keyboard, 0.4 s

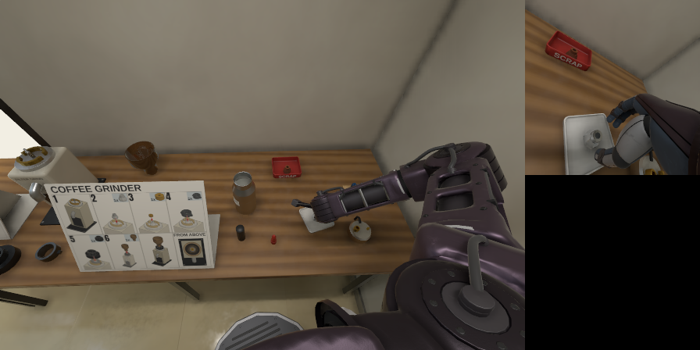R 190 645 363, 0 100 0, 47 0 88, 40, tips 13 13 104, 20 66 106, 5 66 105, -8 34 55, -18 32 50. Base. Head -22 51. Camera 723, 0 78 63, 100 0 0

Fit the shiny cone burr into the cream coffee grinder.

> d2 f3 w2 x7 thumb 0 6 0 index 0 -5 0 middle 0 -4 -1
